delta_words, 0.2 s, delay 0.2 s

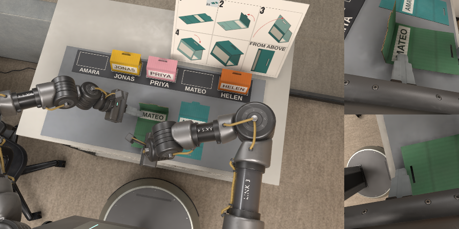R -116 1076 116, -33 94 6, 19 0 98, 0. L -138 1078 256, 76 63 -15, -19 0 -98, 0. Base. Camera 1879, -1 97 23, 100 1 0

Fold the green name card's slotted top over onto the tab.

R right 6 up 50 away 25 tipaway 0 L left 1 down 6 tipleft 1 B500500500
